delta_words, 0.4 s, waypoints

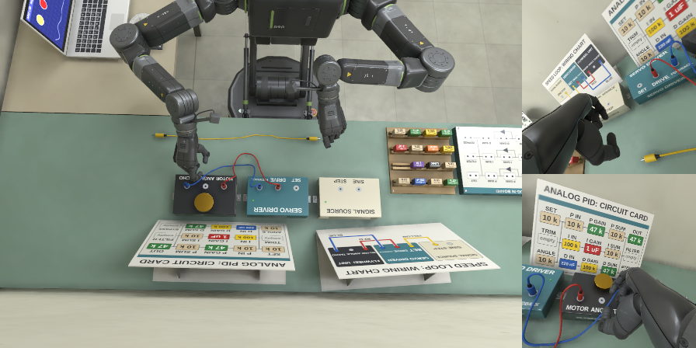R -145 1124 313, 33 92 -20, -31 -9 -95, 15, tips 17 26 107, 17 68 108, 6 43 74, -10 40 66, -21 39 60. L 226 1100 416, 10 99 -9, -17 10 98, 14, tips 17 -26 107, 17 -68 108, 6 -43 74, -10 -40 66, -22 -39 60. Base. Camera 2066, 3 97 26, 100 -3 0

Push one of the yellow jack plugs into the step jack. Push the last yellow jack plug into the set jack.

R left 60 down 9 away 53 tipaway 6 ccw 4 tipleft 25t500500500i500500500m500501500r500500500l500500500 L left 9 down 47 away 30 tipaway 4 cw 4 tipright 23t500500500i500500500m500500500r500500500l500500500 B500500500
